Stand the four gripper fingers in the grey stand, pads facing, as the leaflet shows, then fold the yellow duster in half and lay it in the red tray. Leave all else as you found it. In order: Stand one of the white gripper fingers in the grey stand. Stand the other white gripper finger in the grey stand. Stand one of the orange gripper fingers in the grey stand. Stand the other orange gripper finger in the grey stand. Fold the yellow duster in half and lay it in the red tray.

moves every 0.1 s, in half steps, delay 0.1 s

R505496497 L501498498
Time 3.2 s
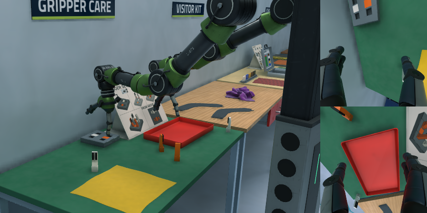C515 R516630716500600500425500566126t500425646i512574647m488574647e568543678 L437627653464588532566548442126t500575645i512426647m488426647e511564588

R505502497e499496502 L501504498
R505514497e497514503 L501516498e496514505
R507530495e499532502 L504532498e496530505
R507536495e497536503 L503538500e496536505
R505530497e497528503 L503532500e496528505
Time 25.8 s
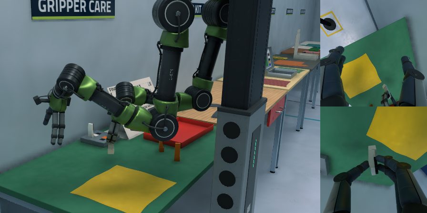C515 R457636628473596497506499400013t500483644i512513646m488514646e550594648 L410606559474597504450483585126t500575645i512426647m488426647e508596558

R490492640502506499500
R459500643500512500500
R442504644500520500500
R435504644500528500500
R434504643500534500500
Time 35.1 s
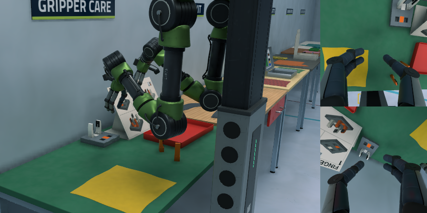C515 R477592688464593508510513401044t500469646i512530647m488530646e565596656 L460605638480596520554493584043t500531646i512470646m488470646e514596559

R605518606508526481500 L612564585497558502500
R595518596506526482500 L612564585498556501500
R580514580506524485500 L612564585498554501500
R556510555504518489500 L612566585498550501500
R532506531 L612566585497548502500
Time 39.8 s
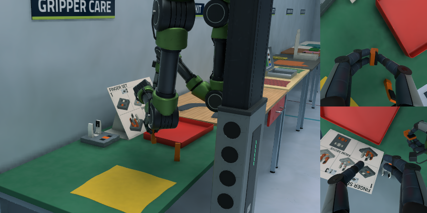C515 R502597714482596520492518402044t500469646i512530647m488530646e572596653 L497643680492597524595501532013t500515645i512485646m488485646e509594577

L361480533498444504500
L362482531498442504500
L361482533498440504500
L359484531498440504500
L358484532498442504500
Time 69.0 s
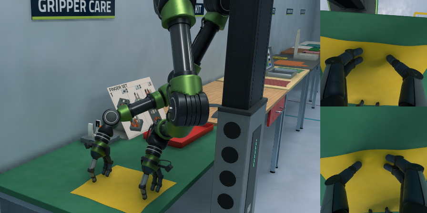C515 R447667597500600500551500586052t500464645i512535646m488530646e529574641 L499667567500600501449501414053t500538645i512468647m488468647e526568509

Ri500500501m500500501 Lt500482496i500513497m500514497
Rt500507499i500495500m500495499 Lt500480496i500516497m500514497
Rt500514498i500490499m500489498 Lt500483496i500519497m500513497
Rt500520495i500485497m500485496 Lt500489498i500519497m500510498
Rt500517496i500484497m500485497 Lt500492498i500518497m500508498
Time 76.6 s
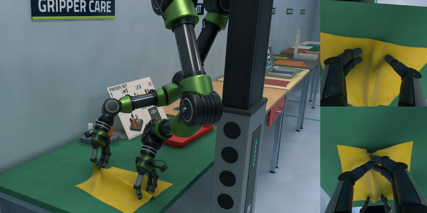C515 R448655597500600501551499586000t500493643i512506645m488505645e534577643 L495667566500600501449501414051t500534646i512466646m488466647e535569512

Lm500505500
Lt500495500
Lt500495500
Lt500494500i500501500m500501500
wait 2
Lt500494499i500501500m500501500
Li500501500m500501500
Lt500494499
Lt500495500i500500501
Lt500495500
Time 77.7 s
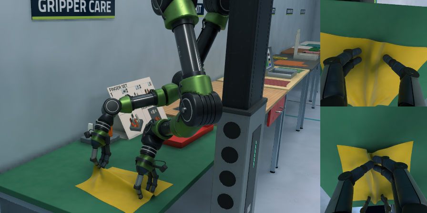C515 R447655597500600501551499586000t500493643i512506645m488505645e534577643 L495667566500600501449501414048t500530645i512465646m488465647e535569512

hold
Lt500494500
hold
hold
Lt500493499i500501500m500501500
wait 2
Lt500494500
Lt500494500
hold
Lt500493499m500501500
Lt500493499i500501500
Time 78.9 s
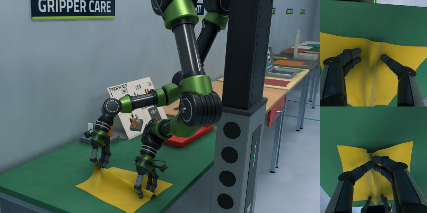C515 R447655597500600501551499586000t500493643i512506645m488505645e534577643 L494667565500600500449500414044t500525646i512464647m488464647e535569512

Lm500501500
Lt500493499i500501500
Lt500493499
Li500501500m500501500
Lt500495499
Lt500491497i500505499m500506499
L502508503502500499500t500484494i500511498m500511498
Lt500480492i500515498m500516498
Lt500485494i500515498m500515498
Lt500491497i500513498m500514498
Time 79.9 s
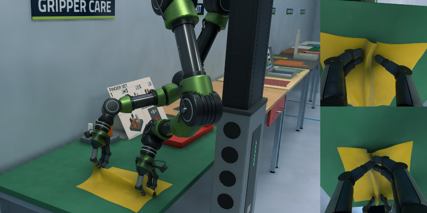C515 R448655597500600501551499586000t500493643i512506645m488505645e534577643 L495667566500600501448501414021t500508640i512471645m488469646e535569513

Lt500494499i500510499m500513498
Lt500495500i500507499m500512498
Lt500495499i500506499m500512498
Lt500495499i500505499m500511498
Lt500495499i500505499m500509498
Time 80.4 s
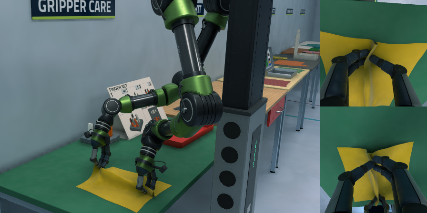C515 R447655597500600501551499586000t500493643i512506645m488505645e534577643 L494668566500600501449501414000t500499638i512483643m488480644e536569513

Lt500495499i500505499m500508499
Li500506499m500508499
Lt500495498m500509498
Lt500495498
Lt500496499i500505499m500507498
L502500499t500498500i500504499m500506499
L502490499
L502476499t500498500i500503499m500505499
L502458499t500498500
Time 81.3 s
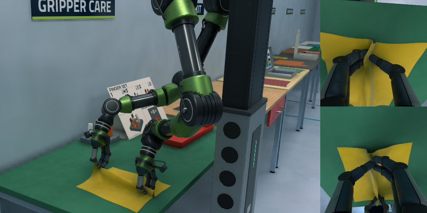C515 R447655597500600501551499586000t500493643i512506645m488505645e534577643 L494667566500600501449501414000t500498641i512483645m488482645e536569513

L503446500
R503498500 L503444500i500503500
L504452502
L503468500
Li500504499m500504499
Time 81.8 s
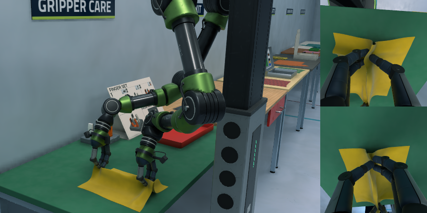C515 R447655597500600501551499586000t500493643i512506645m488505645e534577643 L494657566500600501449501414000t500498641i512483645m488483645e537566509

hold
hold
hold
R499482506 L499484506
R497464510 L496466511503500500500
R493442513 L492442516506500501500
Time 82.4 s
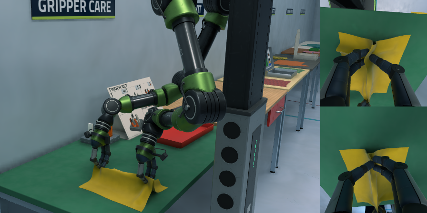C515 R447655597500600501551499586000t500493643i512506645m488505645e534577643 L494655566500600501449501414000t500499642i512483645m488483645e537566509

R491428517 L489426519508500501500m500504499
R490416520 L486416521512500503500
R490410523 L484410522516500505500
R489406529 L485406529519500505500
R491406537 L487404538522500506500
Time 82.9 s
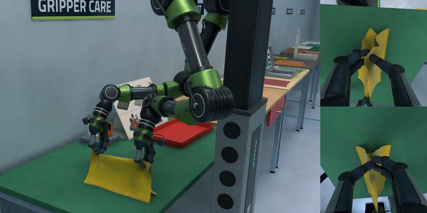C515 R445640601500600501551499586000t500493643i512506645m488505645e535578645 L491640570499600508449506414000t500499642i512484645m488483645e543563508

R494408558 L490408556522504506500m500504499
R499416580500504500500 L495416572521510507500
R508434598500508500500 L498434585516520505500
R516454612502514499500 L500454591509530505500i500504499
R525474620502518499500 L503474592505538506500
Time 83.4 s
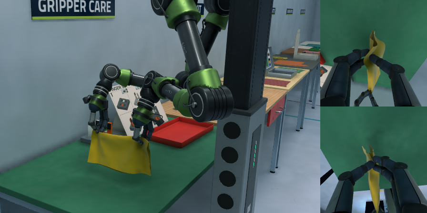C515 R444621614499600500553500585000t500493643i512506645m488505645e536578648 L489621582496597523444516419000t500499642i512484645m488484646e540563506

R530486623502520499500 L506486592502544506500m500504499
R535496623500522500500 L504494590502546506500
R536498621500524500500 L503498589502546506500
R539498622502526499500 L502500587501542504500
R539498622502528499500 L501500586501540504500
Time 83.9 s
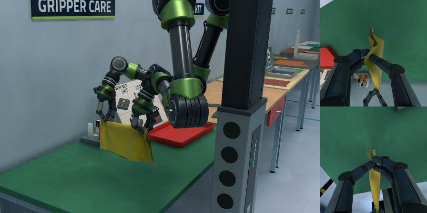C515 R449618639500600500565500576000t500493643i512506645m488505645e545581655 L489618601499597526421515440000t500499642i512484646m488484646e525572515

R541500620502528499500 L498498585501536502500
R542500619500530500500 L495498585501534502500
R544500618502530499500 L494498586501532502500
R544498618502532499500 L494498586501532502500
R545498617503532500500 L492498587500532500500
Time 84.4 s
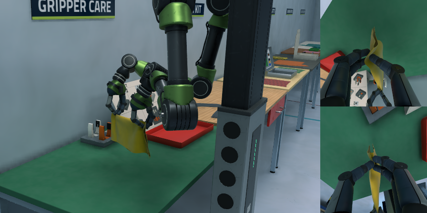C515 R457618665500600500579500561000t500493643i512506645m488505645e553583659 L488618619505597525408514464000t500499642i512484646m488484646e520579529

R548498617503534500500 L490498589500534500500
R551500615502534499500 L489500590500534500500
R554500615502534499500 L490500591501534502500
R557500613500534500500 L492500590501534502500
R560502610503536500500 L494500591503534500500
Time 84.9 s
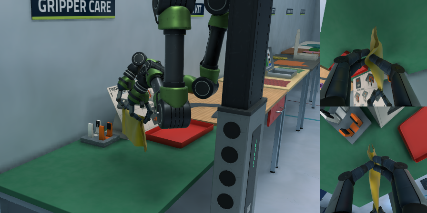C515 R467618690501600500592499540000t500493643i512506645m488505645e558583660 L486618639511597523402514487000t500499642i512484646m488484646e517583547

R565502606502536499500 L498500592502536499500
R568502604502536499500 L500502594502536499500
R573502600502536499500 L504502596501536502500m500504499
R576504601502536499500 L507504596501536502500
R579504598502536499500 L509504597501534502500
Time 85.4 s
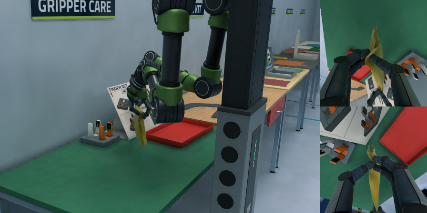C515 R480619714501600500599499514000t500493643i512506645m488505645e561583661 L485619659517597519402514513000t500499642i512484646m488484646e512584564

R582504596502534499500 L513504599502534499500
R583504593503534500500 L515504600502534499500t500497499
R583506593502534499500 L517504603502534499500
R583506593502534499500 L517504606501534502500
R583506593502534499500 L519504609501534502500i500504499
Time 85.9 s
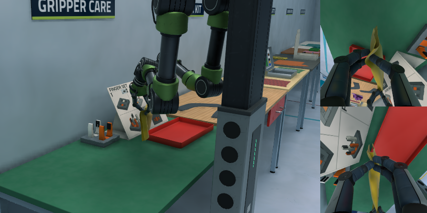C515 R497620735500600500599500489000t500493643i512506645m488505645e562583663 L487620680522597514409515538000t500499642i512484646m488484646e509581583

R583506593502532499500 L522504612504532502500
R581504594502532499500 L524504616505530504500t500496499m500505498
R581504594502530499500 L527504616509528505500
R579504595502528499500 L530504616513526507500i500505499
R578506594502526499500 L534506615521524507500
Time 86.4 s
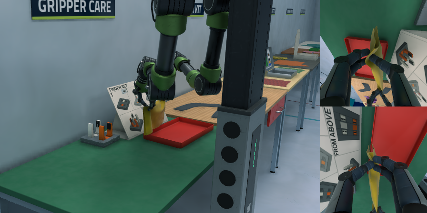C515 R514622755501600499594499465000t500493643i512506645m488505645e561582670 L492622705522597510420512559000t500498642i512484646m488484646e507572604

R575510593502524499500 L537512613526520508500i500506498
R572522589502518499500 L541522602532514505500t500496498m500506498
R566534578502512499500 L544536585536508500500
R554550547 L544552550533504494500
R544562514 L539564515528502491500
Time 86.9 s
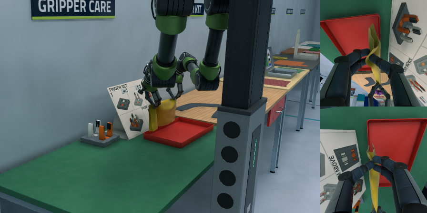C515 R530626776501600499587499451000t500493643i512506645m488505645e562580683 L499626729521595524428498570000t500498643i512484646m488484646e508563617

R540568486503502500500 L538570483523500490500
R542566472 L539570469519498492500
R544562466 L546566464515498493500
R550560463 L549564462511500494500
R550558463 L552560462
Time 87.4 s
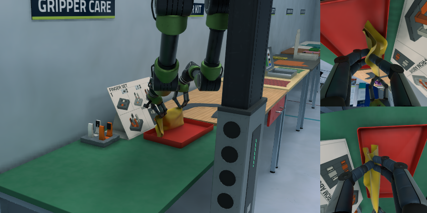C515 R539640775501600500586499450000t500493643i512506645m488505645e564580680 L508640729526588539428490569000t500498643i512484646m488484646e511567612

R555558463 L553556461
R553556461 L555556460502500499500
R555554460 L555552460
R558550460 L556550459
R556548459 L558550457
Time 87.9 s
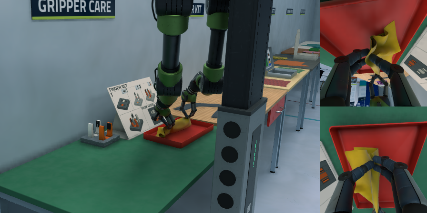C515 R550652768501600500586500450000t500493643i512506645m488505645e567582673 L519652722528587541428490569000t500498643i512484646m488484646e515571607

R558546460 L558546460
R556544461 L558546460
R549538465 L549538465
R541528471 L538530471
R525516480 L525516480
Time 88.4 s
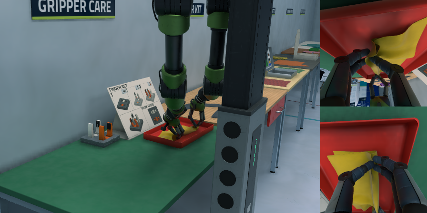C515 R562662760501600500586500450000t500493643i512506645m488505645e568583668 L531663714528587541428490569000t500498643i512484646m488484646e519572604

hold
hold
R500500497
hold
hold
hold
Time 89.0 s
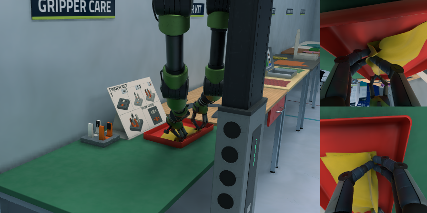C515 R565665758501600500586499450000t500493643i512506645m488505645e569583667 L534664712528587541428490569000t500498643i512485645m488484646e520572604

hold
R500498497
R499498496
hold
hold
hold
L500498497
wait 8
Rt500501500i500500499m500497499 Lt500499499i500503499m500504499
Rt500493502i500507501m500506501 L500500497t500510502i500498500m500499500
Rt500485502i500514501m500516501 Lt500522503i500494501m500494501
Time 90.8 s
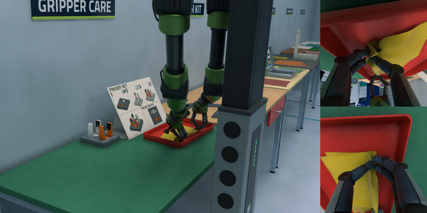C515 R565665757501600500586499450000t500493643i512507645m488505645e568583666 L534664712528587541428490569000t500499643i512485645m488485646e520572604

Rt500484502i500516502m500518501 L500500497t500522503i500492502m500492501
Lt500518501i500490502
Lt500509500i500490502
Li500489502
Li500490502
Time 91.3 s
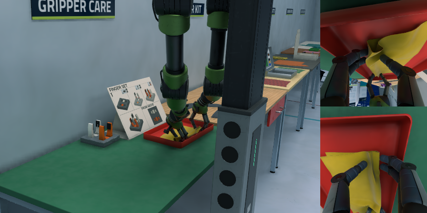C515 R565665757501600500586499450029t500477645i512522647m488522646e568583666 L534664712528587541428490569027t500523645i512481645m488478647e520572604

Li500490502
R502496499 Li500490502
Li500490503
R502494499 L501500494
R502482499 L499486493
R504460502 L497464490i500491503
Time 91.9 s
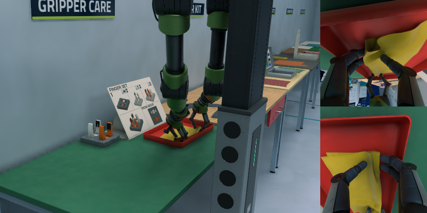C515 R565664758501600500586499450029t500476645i512523647m488523646e568583667 L534664712528587541428490569030t500524645i512477646m488477647e520572604

R509432508 L493434485
R512408516 L488408479i500504499
R521390527 L481390466i500507498
R530380538 L473378455i500507498
R530386542 L472386454
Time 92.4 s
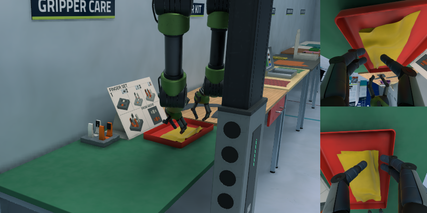C515 R567648761501600501586500450029t500476645i512523647m488523646e569583666 L532648708527587542428490569031t500524645i512474647m488477647e518578592

R528406539 L474404457
R521436527 L484436469i500501500
R513466513 L491466482
hold
hold
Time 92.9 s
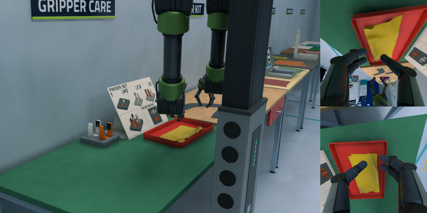C515 R572632768501600500586499450029t500476645i512523647m488523646e570582674 L527632701528587541428490569030t500524645i512477647m488477647e516581580

hold
hold
R500498497
L500498497
L499498496
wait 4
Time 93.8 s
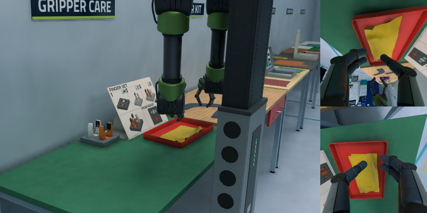C515 R572632768501600500586499450029t500476645i512523647m488523646e571582674 L527632701528587541428490569030t500524645i512477647m488477647e516581580

hold
hold
hold
hold
hold
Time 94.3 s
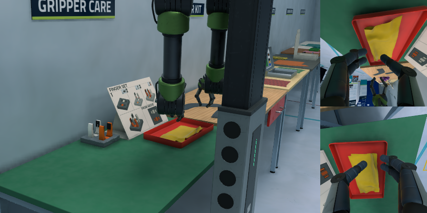C515 R572632768501600500586499450029t500476645i512523647m488523646e571582674 L527632701528587541428490569030t500524645i512477647m488477647e516581580

done
